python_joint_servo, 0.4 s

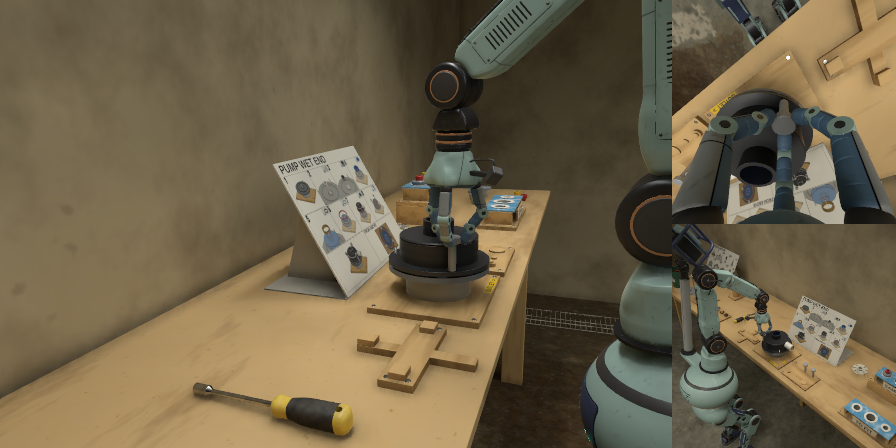R joints 12 -13 132 2 50 -39, 270 -56 143, 0 0 -100, 90 44 0, 22, tips 0 -19 146, 17 9 146, -16 10 146. Torso joints 226. Base. Camera 86 792 372, 42 -88 -23, -91 -42 -4
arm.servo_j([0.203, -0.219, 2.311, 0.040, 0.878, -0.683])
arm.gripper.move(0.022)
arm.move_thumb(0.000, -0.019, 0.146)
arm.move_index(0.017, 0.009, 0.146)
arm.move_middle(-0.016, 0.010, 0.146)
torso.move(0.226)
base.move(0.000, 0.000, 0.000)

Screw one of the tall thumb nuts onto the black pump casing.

arm.servo_j([0.209, -0.219, 2.309, 0.049, 0.884, 0.211])
arm.gripper.move(0.007)
arm.move_thumb(0.000, -0.007, 0.141)
arm.move_index(0.000, 0.001, 0.138)
arm.move_middle(-0.001, -0.001, 0.138)
